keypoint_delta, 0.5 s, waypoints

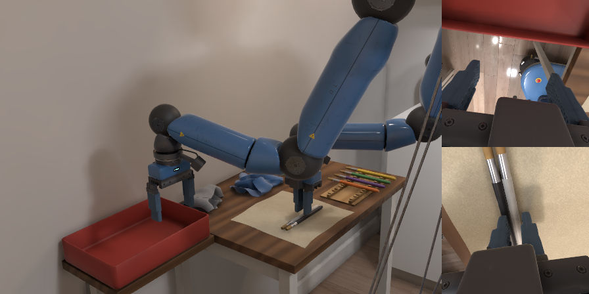R 205 673 1357, 0 100 0, -73 0 69, 19. L -145 546 1136, 0 100 0, 70 0 72, 94. Base. Camera 702, -2 33 94, 100 5 0

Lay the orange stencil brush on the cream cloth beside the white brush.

R502475501504499498496499504 B500500500
